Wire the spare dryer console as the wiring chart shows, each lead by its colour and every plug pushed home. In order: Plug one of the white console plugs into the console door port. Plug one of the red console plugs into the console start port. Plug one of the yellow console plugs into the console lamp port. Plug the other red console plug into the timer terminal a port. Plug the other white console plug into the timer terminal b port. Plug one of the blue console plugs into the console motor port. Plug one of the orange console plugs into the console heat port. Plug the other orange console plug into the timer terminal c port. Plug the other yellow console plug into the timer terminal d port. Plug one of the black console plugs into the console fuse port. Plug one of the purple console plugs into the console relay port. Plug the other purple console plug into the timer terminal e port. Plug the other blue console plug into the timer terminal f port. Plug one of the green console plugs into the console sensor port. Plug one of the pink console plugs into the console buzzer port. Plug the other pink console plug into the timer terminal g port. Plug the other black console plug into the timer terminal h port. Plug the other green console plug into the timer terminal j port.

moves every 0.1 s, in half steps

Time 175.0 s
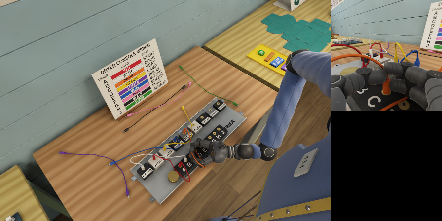C554 R525744365400507501502509600000t500489658i515504659m485514660e646666436

hold
hold
hold
R499510496t500510493i500493495m500490495
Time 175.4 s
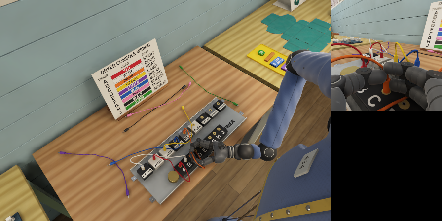C554 R525744365400508501502509600000t500489658i515504659m485514660e646666436

R499506496t500499499i500505499m500500498
R499504496t500486501i500515500m500511500
R501500496t500482503i500521501m500515501
Rt500481503i500519501m500516501
